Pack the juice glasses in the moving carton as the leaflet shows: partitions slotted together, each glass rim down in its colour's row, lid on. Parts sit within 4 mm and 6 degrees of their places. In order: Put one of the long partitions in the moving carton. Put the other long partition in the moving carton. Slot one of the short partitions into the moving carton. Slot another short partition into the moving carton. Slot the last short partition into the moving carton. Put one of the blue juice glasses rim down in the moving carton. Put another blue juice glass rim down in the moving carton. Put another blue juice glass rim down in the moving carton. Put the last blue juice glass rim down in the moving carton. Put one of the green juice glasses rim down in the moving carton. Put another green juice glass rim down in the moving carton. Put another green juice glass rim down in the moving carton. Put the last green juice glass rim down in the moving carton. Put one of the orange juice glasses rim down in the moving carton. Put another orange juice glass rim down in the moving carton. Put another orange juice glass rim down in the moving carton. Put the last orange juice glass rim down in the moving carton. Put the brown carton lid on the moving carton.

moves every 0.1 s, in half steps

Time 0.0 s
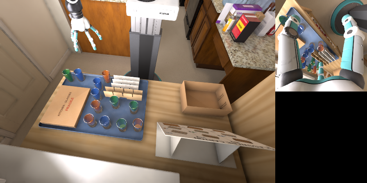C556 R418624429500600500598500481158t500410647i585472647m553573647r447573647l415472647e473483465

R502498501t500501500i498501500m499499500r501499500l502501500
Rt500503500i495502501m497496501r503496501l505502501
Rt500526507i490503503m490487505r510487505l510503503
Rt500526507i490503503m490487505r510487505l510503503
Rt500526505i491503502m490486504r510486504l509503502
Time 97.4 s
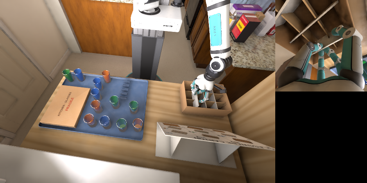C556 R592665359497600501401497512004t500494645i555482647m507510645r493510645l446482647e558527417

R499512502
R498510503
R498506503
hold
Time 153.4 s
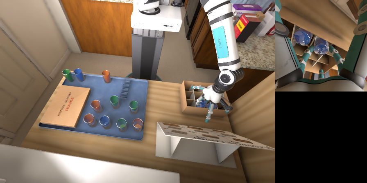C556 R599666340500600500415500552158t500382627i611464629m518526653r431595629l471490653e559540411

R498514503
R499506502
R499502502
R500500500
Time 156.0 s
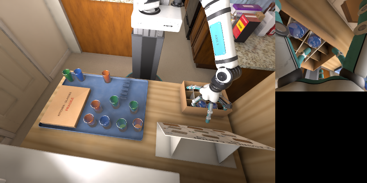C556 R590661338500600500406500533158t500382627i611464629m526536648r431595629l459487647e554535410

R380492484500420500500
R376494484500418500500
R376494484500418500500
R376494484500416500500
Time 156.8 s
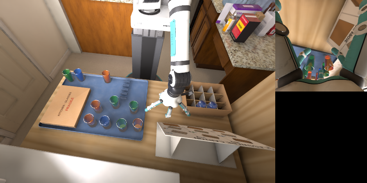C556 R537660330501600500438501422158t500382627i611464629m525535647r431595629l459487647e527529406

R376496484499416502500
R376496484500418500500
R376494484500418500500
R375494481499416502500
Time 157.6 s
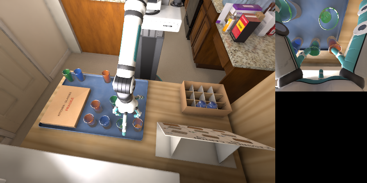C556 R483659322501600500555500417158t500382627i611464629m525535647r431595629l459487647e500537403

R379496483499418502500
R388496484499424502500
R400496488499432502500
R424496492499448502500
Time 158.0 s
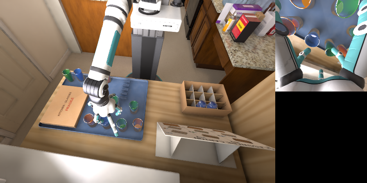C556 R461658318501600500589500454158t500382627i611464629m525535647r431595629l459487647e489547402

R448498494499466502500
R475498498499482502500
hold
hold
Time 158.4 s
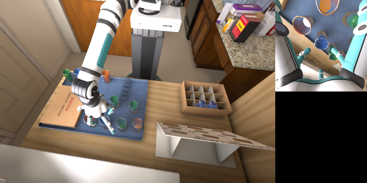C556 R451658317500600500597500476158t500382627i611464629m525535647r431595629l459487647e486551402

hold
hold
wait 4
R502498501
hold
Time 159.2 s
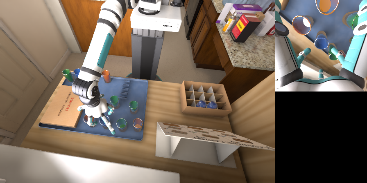C556 R452658317500600500597500475158t500382627i611464629m525535647r431595629l459487647e486551402

hold
R501498503
hold
R501502503
R501518503
R503538502499500497500
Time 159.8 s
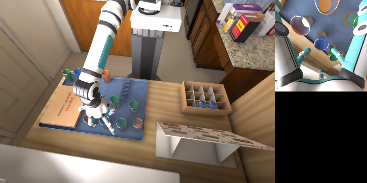C556 R452661317500600500597500475158t500382627i611464629m525535647r431595629l459487647e486552402

R503542502
R499534502
R499520502
R501506503
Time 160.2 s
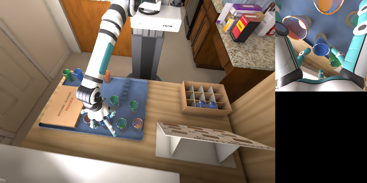C556 R452668317501600500597499475158t500382627i611464629m525535647r431595629l459487647e485558401

hold
hold
hold
Rm496495500l505501501
Rm497497501l504501501
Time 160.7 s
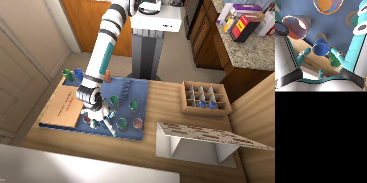C556 R452667317501600500597499475158t500382627i611464629m524532647r431595629l461487647e485557401

Rm497497501l504501501
Rm498496501l504501501
Rm498496501l504501501
Rm498496501l504501501
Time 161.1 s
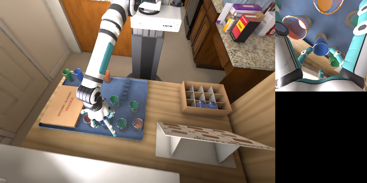C556 R452667317501600500597499475158t500382627i611464629m521529649r431595629l465489649e485557401

Rm497497501l504501501
Rm497497501l504501501
Rm497497501l504502501
hold
Rm496497501l504502501
hold
R501496503
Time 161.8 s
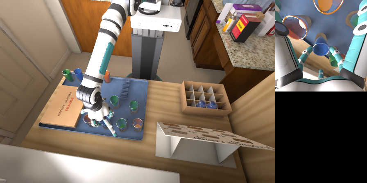C556 R452667317501600500597499475158t500382627i611464629m520527652r431595629l467489652e485557401

R501474503m496498501l504503501
R501446503
R499420502
R498410503
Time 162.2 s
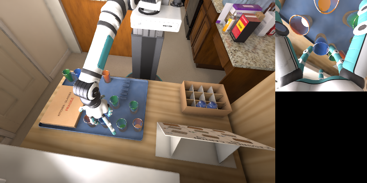C556 R452658317501600500597499475158t500382627i611464629m520528654r431595629l467490654e486550402

R491408506
R478414511501504503500
R448438523499520509500
R420464533496536517500
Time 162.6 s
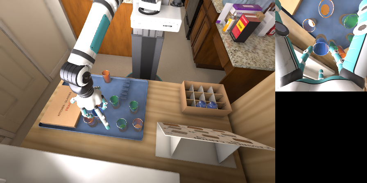C556 R448642318499600500596501472158t500382627i611464629m520528654r431595629l467490654e485539407

R402488542495542521500
R396502543495542521500
R395508545494540520500
R396510543491538520500
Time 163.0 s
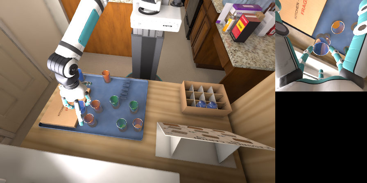C556 R424640328483598498580513441158t500382627i611464629m520528654r431595629l467490654e479537411

R407512538489536519500
R423518532492534516500
R451534522495520511500
R475548512
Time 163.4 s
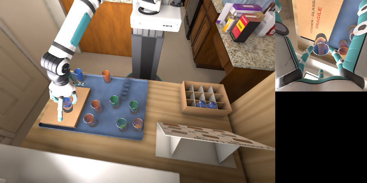C556 R406645335472596498563517424158t500382627i611464629m520528654r431595629l467490654e474540413

R491546506499502502500
R499538504
R503520502
hold
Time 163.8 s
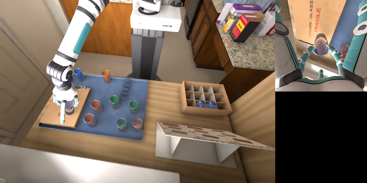C556 R405654335471596498562517423158t500382627i611464629m520528654r431595629l467490654e472545411

hold
hold
R501510503
R500522507
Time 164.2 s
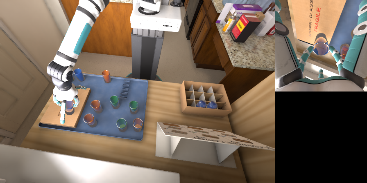C556 R405655335471596498562517423158t500382627i611464629m520528654r431595629l467490654e472545411

R500522510
R499514512
R500506522
R500502532
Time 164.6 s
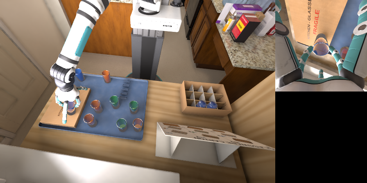C556 R405659338471596498562517423158t500382627i611464629m519528654r431595629l467490654e471545412

R499502540
R498502549
R496508555501500496500
R495512554500500493500
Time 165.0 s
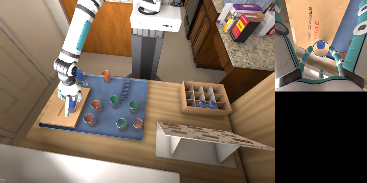C556 R404660348472596498562516423158t500382627i611464629m519528654r431595629l467490654e470539416

R495518550502500489500
R495522543502500487500
R496526534502500487500
R498528528501500491500
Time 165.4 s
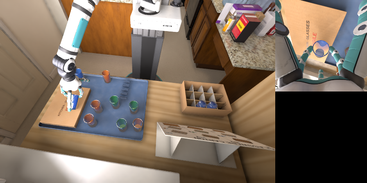C556 R403664356479598499563512423158t500382627i611464629m519529654r431595629l467489654e466539419

R500526522500500500500
R502524518499500509500
R504520515
R502516511
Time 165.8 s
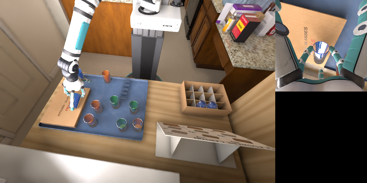C556 R403671360478598499563513424158t500382627i611464629m519529654r431595629l467489654e465540419

R500510507
R499506504
hold
hold
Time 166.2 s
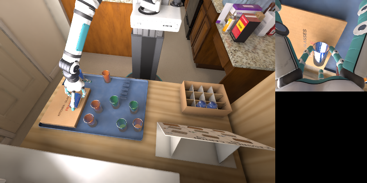C556 R403673361478598499563513423158t500382627i611464629m519529654r431595629l467489654e465541419

R502498501
hold
Rm503503500l496499500
hold
Rm504503500l496499500
Rm503503499l496499499
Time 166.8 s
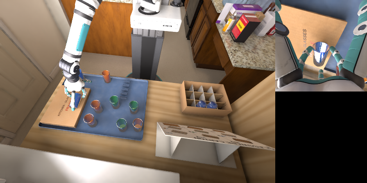C556 R403673361478598499563513423158t500382627i611464629m522531654r431595629l464488654e465542419

Rm503503499l496499499
Rm503504499l496499499
Rl496499499
Rm503503499l496499499
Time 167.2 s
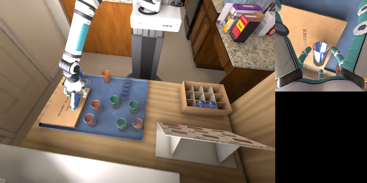C556 R403673361478598499563513423158t500382627i611464629m525534653r431595629l460487653e465541419

Rm503503499l496499499
Rm503503499l496498499
Rm502504499l496498499
Rm501502499l498499499
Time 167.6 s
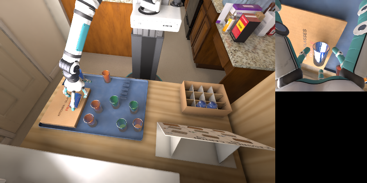C556 R403673361478598499563513423158t500382627i611464629m528538652r431595629l456486651e465541419

Rm500501499l500500499
R501498498m500499499l501501499
R500500478499504502500m499499499l502501499
R499502456499510502500m499498499l502501499
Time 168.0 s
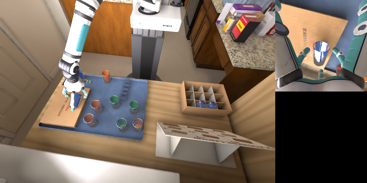C556 R403673359477597499562513423158t500382627i611464629m528538650r431595629l456486650e465543418

R498504438500514500500m499498499l502501499
R499504434500514500500m499498499l502500499
R498504446500512500500m499498499l502500499
R500502461499508502500m498499499l502500499
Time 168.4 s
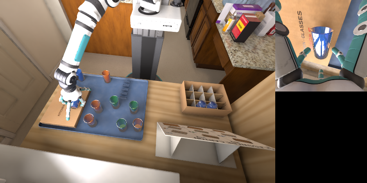C556 R402675346478597501554514417158t500382627i611464629m526536649r431595629l459486649e466555412

R501500481499504502500m498499499l502501499
Rm499498499l502501499
Rm499498499l501501499
Rm499498499
Rm499499499
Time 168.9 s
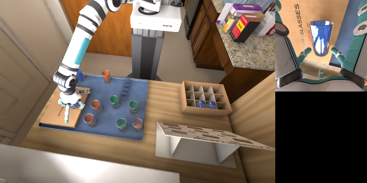C556 R402675343477597501552514416158t500382627i611464629m525534648r431595629l461487647e467557411

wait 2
Rm497497501l504501501
hold
Rm498496501l504501501
Rm498496501l504501501
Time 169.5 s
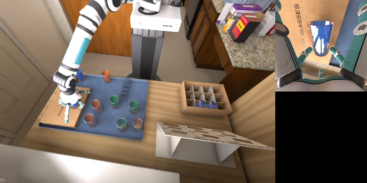C556 R402675343477597501553514416158t500382627i611464629m521530648r431595629l465489648e467557411

Rm498496501l504501501
Rm497497501l504501501
Rm497497501l504501501
Rm497497501l504501501
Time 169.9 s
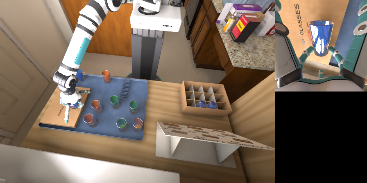C556 R402675343477597501553514416158t500382627i611464629m519526649r431595629l469490650e467557411

Rm497496501l504502501
Rl504502501
hold
Rm497497500l504503500
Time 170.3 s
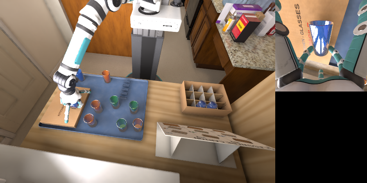C556 R402675343477597501553514416158t500382627i611464629m518525651r431595629l470490652e467557411

Rl504503500
R501496503m496497500
R501494503m496497500l505504499
R501488506500502493500
R500478510499502487500
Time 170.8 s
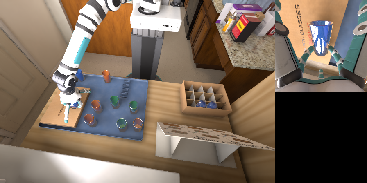C556 R402674344478597501552513416158t500382627i611464629m519525653r431595629l470491653e466557412

R497468515498502482500
R498462521497500476500
R498460528498500474500
R498460535498500477500
